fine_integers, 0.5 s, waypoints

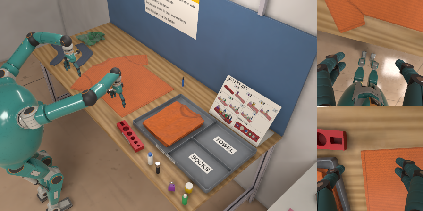R 615 -235 133, 0 1 -100, 1 100 1, 108, tips 0 -64 146, 12 61 147, -12 62 147. L 467 72 279, 0 0 -100, 19 -98 0, 108, tips 0 64 146, 12 -61 147, -12 -61 147. Base. Camera -138 -1591 1488, 46 57 -68, 77 -64 -1
61453,-23507,13304,-95,-31376,-220,10816,0,-6394,14563,1152,6114,14651,-1151,6150,14670,46742,7155,27936,31260,3069,25,10825,0,6387,14586,1152,-6148,14694,-1151,-6148,14694,0,0,0

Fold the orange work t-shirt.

61859,-23302,11213,-87,-31379,-224,8924,0,-5305,14571,1152,5015,14640,-1152,5081,14661,48840,14827,22452,31001,5338,-83,9200,0,5366,14597,1152,-5305,14685,-1151,-5306,14685,7,-7,1
